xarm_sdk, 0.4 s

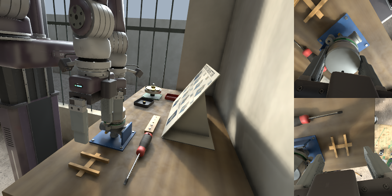R 368 -239 139, 1 0 -100, 0 -100 0, 90. L 335 -77 104, 2 -1 -100, -64 77 -2, 70. Base. Camera 558 -514 325, -24 92 -32, 96 28 9
right.set_servo_cartesian([368.3, -239.1, 138.8, -179.7, -0.3, 0.1])
right.set_gripper_position(811)
left.set_servo_cartesian([335.2, -77.3, 104.0, -179.1, 0.6, -140.2])
left.set_gripper_position(634)
base.move(0.0, 0.0, 0.0)

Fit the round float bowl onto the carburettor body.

right.set_servo_cartesian([368.2, -238.9, 138.8, -179.8, -0.3, 0.1])
left.set_servo_cartesian([334.5, -76.9, 100.3, -179.0, 0.7, -140.2])
left.set_gripper_position(544)
base.move(0.0, 0.2, 0.0)
